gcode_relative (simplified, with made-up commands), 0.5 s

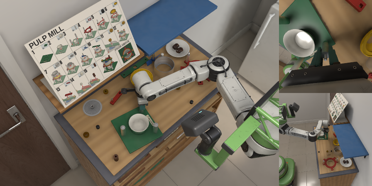R 856 107 93, 0 0 -100, 82 -57 0, 23. Base. Camera 341 601 1359, 39 -36 -85, -68 -74 0

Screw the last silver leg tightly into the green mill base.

G91 G1 X0.2 Y0.5 Z-0.1 A0.0 B0.0 C-49.7 S0.0
